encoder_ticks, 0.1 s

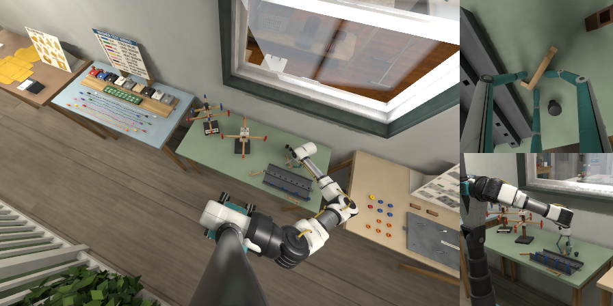R joints 57 45 -81 88 66 -74 96, 583 -280 9, 0 0 -100, 63 -78 0, 44, tips 0 -28 199, 25 15 200, -24 15 199. Torso joints 422. Base. Camera 38 14 1179, 35 15 -92, 39 -92 -1
2701,2556,1121,3055,2804,1201,3142,44,0,-28,199,25,15,200,-24,15,199,422,0,0,2048

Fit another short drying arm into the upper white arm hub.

2701,2557,1121,3055,2803,1203,3142,41,0,-26,199,22,13,200,-22,14,199,422,0,0,2048
